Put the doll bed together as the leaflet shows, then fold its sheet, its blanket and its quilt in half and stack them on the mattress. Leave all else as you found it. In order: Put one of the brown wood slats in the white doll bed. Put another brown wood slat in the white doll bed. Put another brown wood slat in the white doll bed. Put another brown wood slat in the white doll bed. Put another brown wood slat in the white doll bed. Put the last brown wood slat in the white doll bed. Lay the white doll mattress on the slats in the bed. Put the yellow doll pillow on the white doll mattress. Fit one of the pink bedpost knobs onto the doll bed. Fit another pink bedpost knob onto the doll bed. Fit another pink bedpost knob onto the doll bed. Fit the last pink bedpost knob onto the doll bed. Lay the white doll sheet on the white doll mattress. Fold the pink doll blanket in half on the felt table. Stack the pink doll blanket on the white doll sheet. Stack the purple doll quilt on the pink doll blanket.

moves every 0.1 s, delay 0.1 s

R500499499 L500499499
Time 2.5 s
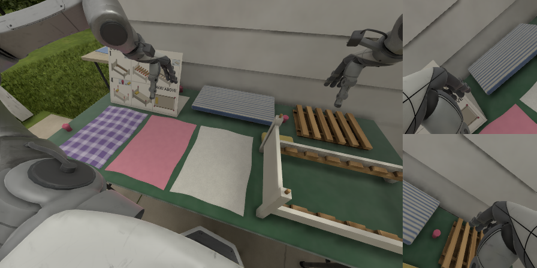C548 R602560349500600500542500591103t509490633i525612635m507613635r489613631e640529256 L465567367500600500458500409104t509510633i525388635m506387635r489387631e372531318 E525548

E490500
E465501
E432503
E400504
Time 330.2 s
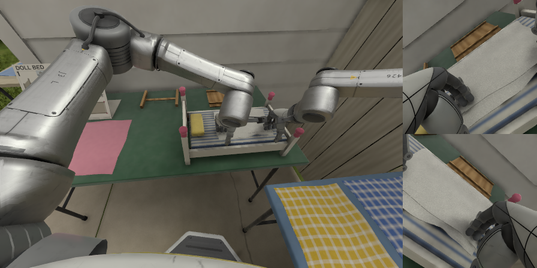C548 R572610351506600494491506599058t513514634i524589636m507588635r488589632e635519283 L523610347504600494509494401059t512487634i524412635m507412635r488411632e446523339 E506548

hold
Rm500501500
Lm500502500
Ri501496499
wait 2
Ri500496500
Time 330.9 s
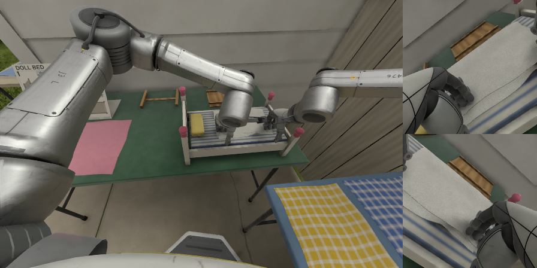C548 R572610351506600494491506599059t513514634i525589635m507589635r488589632e635519283 L523610347504600494509494401059t512487634i524412635m506412635r488411632e445523339 E506548

hold
Ri500496501m500499501
hold
hold
Ri499495500
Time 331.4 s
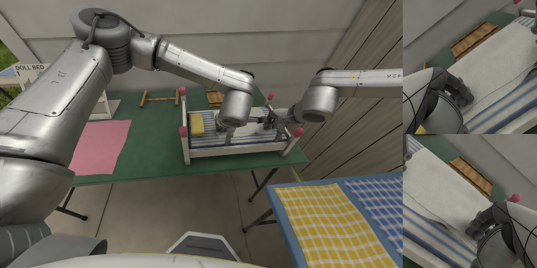C548 R572610351506600494491506599059t513514634i525589636m507589636r488589632e635519283 L523610347504600494509494401059t512487634i524412635m506412635r488411632e445523339 E506548

Lm501501501
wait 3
Rm499500499 Lm500503500
hold
hold
Ri500495499m501500500
Lm499504500
hold
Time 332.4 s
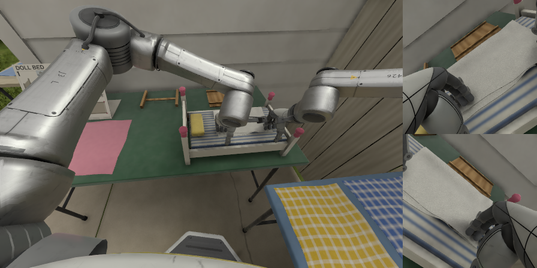C548 R572610351506600494491506599058t513514634i525589636m506588635r488589632e635519283 L523610347504600494509494401060t512487634i524412635m507411636r488411632e446523339 E506548

Ri500497500
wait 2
Lm500504499
Ri500497500
Ri500498501
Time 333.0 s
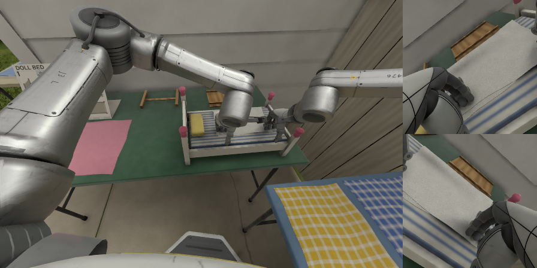C548 R572610351506600494491506599057t513514634i525587635m507588635r488589632e635519283 L523610347504600494509494401059t512487634i524412635m506413635r488411632e446523339 E506548

hold
hold
Li501501500m500500501
hold
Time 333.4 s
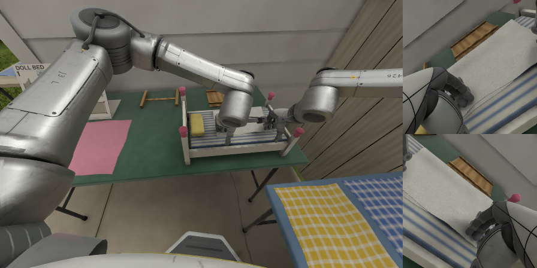C548 R572610351506600494491506599058t513514634i525589636m507588635r488589632e635519283 L523610347504600494509494401058t512487634i524411635m506414635r488411632e445523339 E506548

Lm500500501
hold
Lm500501500
Ri501495499 Lm500501500
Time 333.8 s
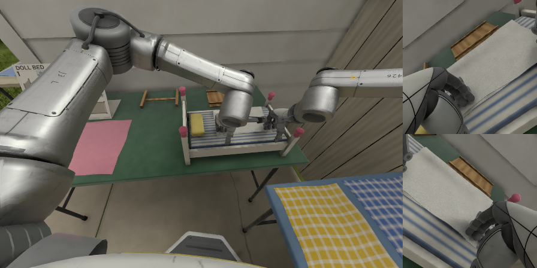C548 R572610351506600494491506599059t513514634i525589636m507588635r488589632e635519283 L523610347504600494509494401059t512487634i525412635m506412635r488411632e445523339 E506548

hold
hold
hold
R499501498 Li499500500
Ri499498500 Lm500503500
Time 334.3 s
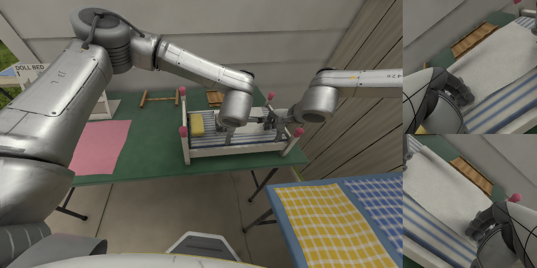C548 R572610351506600494491507599057t513514634i526587635m507588635r488589632e635519283 L523610347504600494509494401060t512487634i525412635m507411635r488411632e445523339 E506548

hold
hold
Ri499499500
Ri500499501
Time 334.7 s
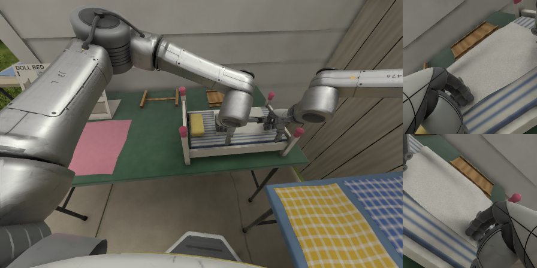C548 R572610351506600494491507599058t513514634i525587635m507588635r488589632e635519283 L523610347504600494509494401059t512487634i524412635m507411635r488411632e446523339 E506548

Li501500500
hold
Lm500503500
Ri500496500
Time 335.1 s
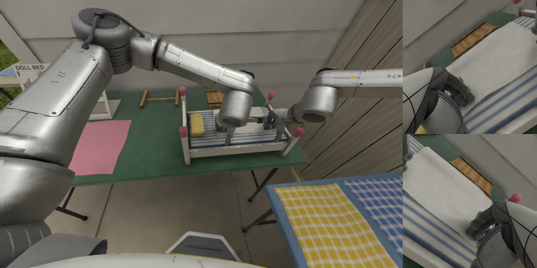C548 R572610351506600494491506599059t513514634i525590636m507588635r488589632e635519283 L523610347504600494509494401059t512487634i525412635m507411635r488411632e446523339 E506548

hold
Ri500495499 Lm500502501
hold
Ri500495499 Li499500501
Ri500497500 Li499500500
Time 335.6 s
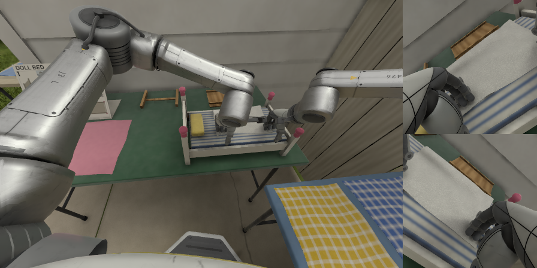C548 R572610351506600494491507599058t513514634i525588635m507588635r488589632e635519283 L523610347504600494509494401059t512487634i525412635m507411636r488411632e445523339 E506548

hold
Lm499503500
hold
hold
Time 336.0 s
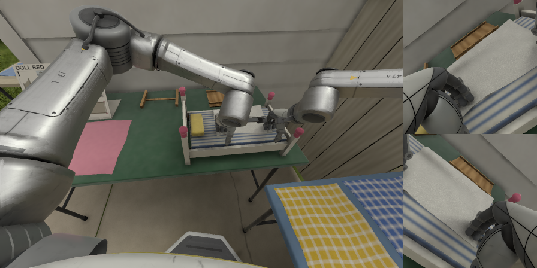C548 R572610351506600494491507599058t513514634i525588635m507588635r488589632e635519283 L523610347504600494509494401059t512487634i524412635m507411636r488411632e446523339 E506548

Lm500502500
hold
Li501500500
R500500498i499497501 L499500498m500501500
R500497498 L499497498
R499494498 L499494499m501500500
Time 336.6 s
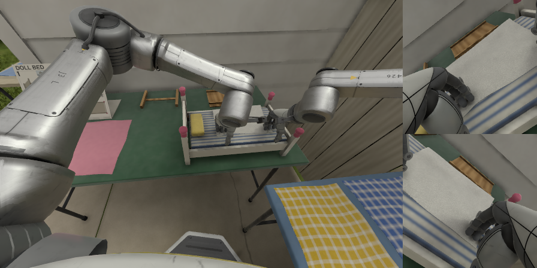C548 R572610351506600494491507599058t513514634i525588635m507588635r488589632e635519282 L523610347504600494509494401059t512487634i525412635m506413635r488411632e445523339 E506548

R499492499 L499492499m500499500
R499492500i500502499 L499492499m500498500
R499493500i501503499 L499493499
R499495499 L499495499
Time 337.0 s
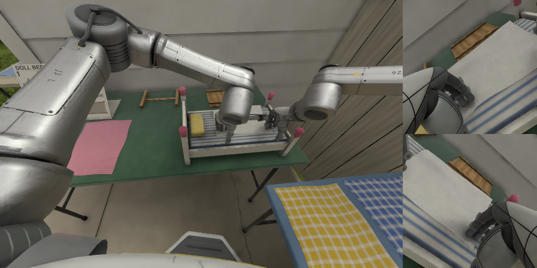C548 R572607350506600493491507599057t513514634i524586636m507588635r488589632e635518282 L523607347504600493509493401059t512487634i525412635m506412635r488411632e445521338 E506548

hold
hold
R498499500 L499499500
R498499503 L499499504
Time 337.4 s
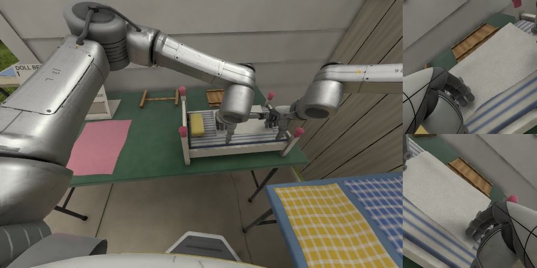C548 R572606350506600493491507599058t513514634i525588635m507588635r488589632e635518281 L523606347504600493509493401059t512487634i525412635m506412635r488411632e444521338 E506548

R498499508 L498499508
R498498513 L498499513
R497498517 L498498517
R497498519e491500514 L497498519
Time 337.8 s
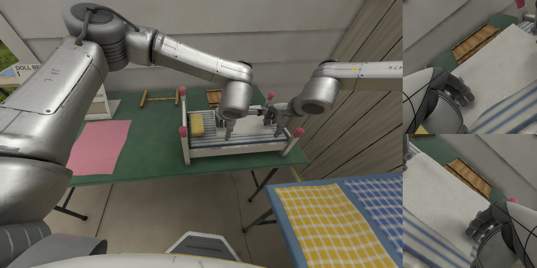C548 R571606355506600493491507599058t513514634i525588635m507588635r488589632e634518283 L523606351504600493509493401059t512487634i525412635m506412635r488411632e443521338 E506548

R497498519 L497498519
R497498519 L498498519
R497499518 L498498519
R498499517 L497499517
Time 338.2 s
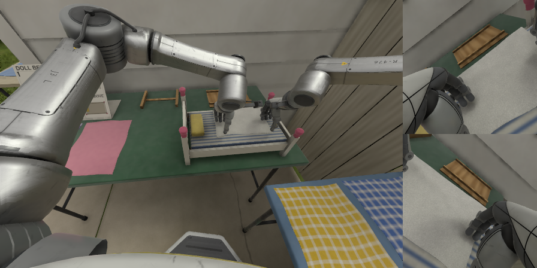C548 R571606363506600493491508599058t513514634i525588635m507588635r488589632e630519289 L523606359503600493509493401059t512487634i525412635m506412635r488411632e442522338 E506548

R498500516 L497501516
R498501515 L497501515
R497502513 L497501513
R498502511 L498502511
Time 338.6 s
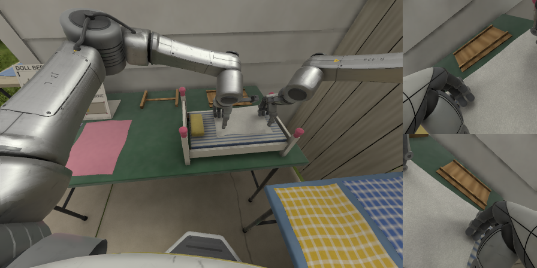C548 R570607371506600493491508599058t513514634i525588635m507588635r488589632e628520293 L522607368503600493509493401059t512487634i525412635m506412635r488411632e440524339 E506548

R498502510 L498503510
R498503507 L498503507
R499504504 L498504504
R499504502 L499504501
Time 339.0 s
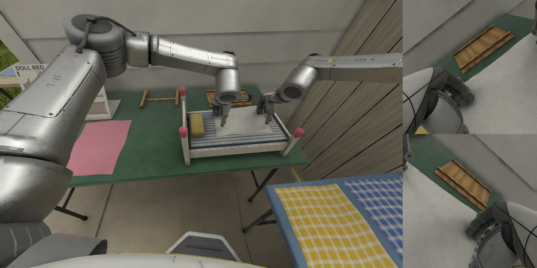C548 R569608375506600493491508599058t513514634i525588635m507588635r488589632e626522296 L521608372503600493509493401059t512487634i525412635m506412635r488411632e440525339 E506548

R499503500 L499503500
R499502499 L499503500
R498502499 L499502499
R498502499 L499501499
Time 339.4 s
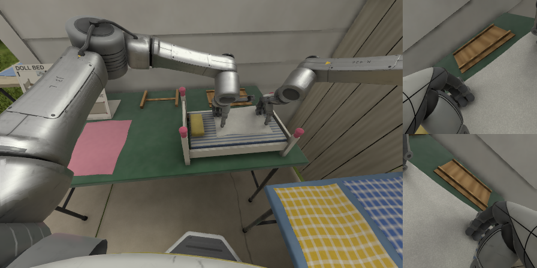C548 R570610376506600493491507599058t513514634i525588635m507588635r488589632e625523297 L521610372504600493509493401059t512487634i525412635m506412635r488411632e440527339 E506548

L499501499
R499501500
R499501501 L499500500
R499501502i500498501m499500501 Lm500502500
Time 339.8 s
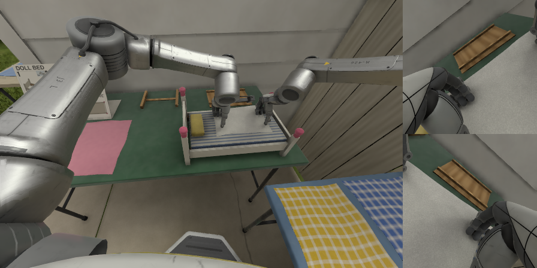C548 R569610377506600494491507599059t513514634i525590635m507588635r488589632e625524297 L521610373504600494509493401060t512487634i525412635m506410635r488411632e440527339 E506548

R499501503 L499500500
R498501504 L499500501
R498502506i500498500 L499500502m500502500
R499502507m500501500 L499500503
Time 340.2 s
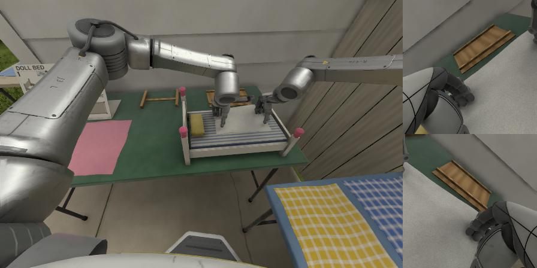C548 R569610379506600494491507599058t513514634i524589636m506588636r488589632e624524298 L521610373504600494509493401060t512487634i525412635m506411635r488411632e440527340 E506548

R499502507i501499500 L499500503m500502500
R499501506 L499500502
R499501505i500501500 L499500501
R499501503i500502500m501502500
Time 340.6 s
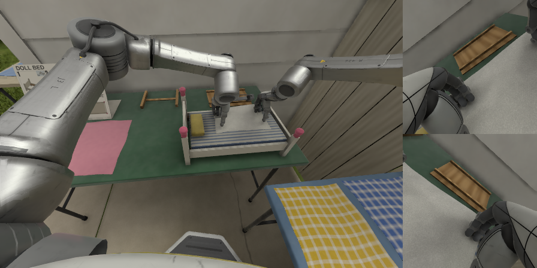C548 R569610382506600494491507599056t513514634i525586636m506588635r488589632e623525300 L521610375504600494509493401059t512487634i525412635m506411635r488411632e440527340 E506548

R499501501i500503500 L498500500
R499501500m501502500
hold
R499499499 L499498499
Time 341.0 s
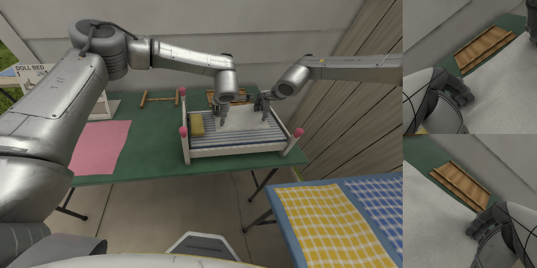C548 R569610383506600494492507599058t513514634i525588635m507589635r488589632e622525301 L521610375504600494509493401059t512487634i525412635m507412635r488411632e440527340 E506548

R498496498i501501500 L499495499
R499492498i501500500m500499500 L499491499
R499488498i500499500 L499487498
R499484495m499499500 L499484496m500499500
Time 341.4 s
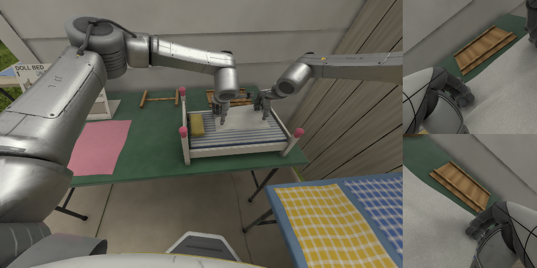C548 R569608383506600493491507599059t513514634i525589635m507590635r488589632e622525300 L521608375504600493509493401059t512487634i525412635m506413635r488411632e440526339 E506548

R500481491e501489495 L500482494
R500479487m500499500 L500480490
R500479483 L500479486
R501480480 L501480484
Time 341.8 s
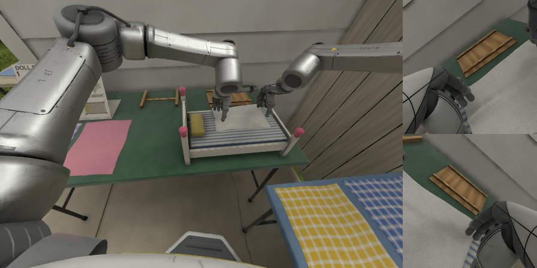C548 R569601380506600494491507599058t513514634i525589635m506589635r488589632e624519297 L521601373504600493509493401059t512487634i525412635m506412635r488411632e439522338 E506548

R501480479 L501481482
R501483478 L501483481
R500485478 L501486482
R500488481 L501489485
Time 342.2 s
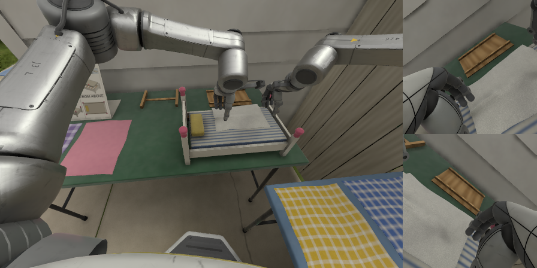C548 R570592370506600494492507599058t513514634i525589635m507589635r488589632e628515290 L522592364504600494509493401059t512487634i525412635m506412635r488411632e438516337 E506548

R500492484 L500492487
R500496491 L499495492
R500498497 L499498497
hold
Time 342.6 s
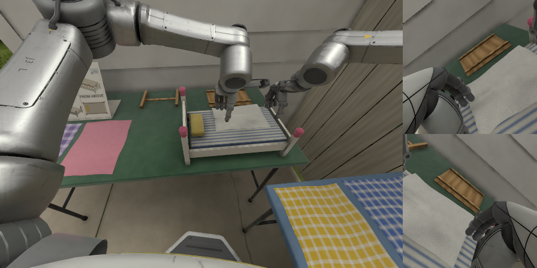C548 R571590365506600494491507599058t513514634i525589635m507589635r488589632e631513285 L522590360504600494509493401059t512487634i525412635m506412635r488411632e439513336 E506548

hold
R498502502502500500500t500502500i500498500m500498500r500498500 L499502502502500500500t500498500i499502500m500502500r500502500
R498505506504500500500t501505500i500495500m500495500r500495500 L499505505504500500500t501495500i499505500m500505500r500505500
R497508510505500500500t501508500i500492500m500492500r500492500 L498509507506500500500t501492500i500509500m500508500r500508500
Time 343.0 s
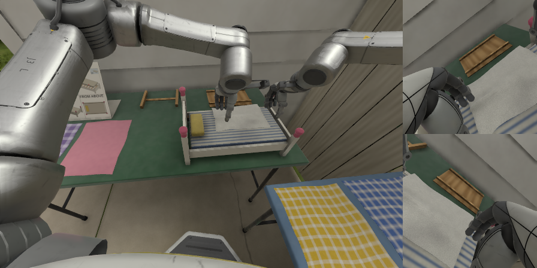C548 R570590365506600494492506599057t513514634i525588635m507588635r488589632e631513285 L522590361504600495509494401058t513486634i525412635m506412635r488411632e439513336 E506548

R497511512507500501500t502510500i500490500m500490500r500490500 L497512510508500500500t502490500i500510500m500510500r500510500
R497513514508500501500t502510500i500489500m500489500r500489500 L497513512509500500500t502490500i500511500m500510500r500511500e506503501
R497513515509500500500t501509500i500489500m500489500 L497514512509500500500t501491500i500510500m500510500r500511500
R497513515509500500500t501507501i500495500m500495500r500494500 L497514511509500500500t501493500i500505500m500505500r500506500
